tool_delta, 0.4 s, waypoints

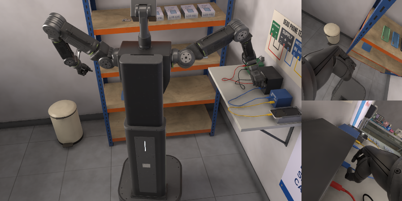R 642 981 1401, 26 96 2, 10 0 -99, 10, tips 14 24 90, 15 55 91, 6 37 53, -9 35 47, -18 35 43. L -423 912 1539, 80 57 17, 55 -60 -58, 0, tips 18 -37 68, 15 -40 105, 5 -37 63, -8 -33 56, -19 -32 50. Base. Camera 1026, -2 60 80, 100 4 0

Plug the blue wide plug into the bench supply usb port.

R453503433502515501504t500497500i500503500m500499508r500499505l500499505 L500500500500500500500t500500500i500500500m500500500r500500500l500500501 B500500500
